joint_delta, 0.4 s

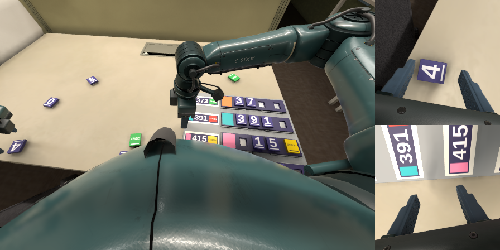R joints 91 27 -97 115 -93 79 5, 368 -36 75, 2 9 -100, -99 10 -1, 58. L joints 75 86 -88 103 -121 86 111, 378 563 53, 1 46 -89, 100 -1 1, 68. Torso joints 289. Base. Head -8 58. Camera 98 -10 453, 53 -8 -85, -14 -99 0

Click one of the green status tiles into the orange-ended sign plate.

R505291508352525527527500 L503502503502502505497500 T496 B500500500
